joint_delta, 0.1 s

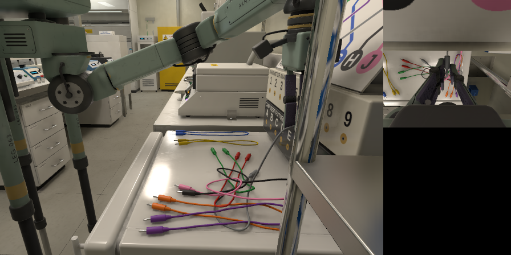R joints -19 110 78 73 -103 -105 -62, 780 -191 182, 6 1 -100, 8 -100 0, 10. Torso joints 618. Base. Camera 638 -609 309, -12 94 -33, 99 13 0

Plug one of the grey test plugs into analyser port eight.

R500500500501500500499490
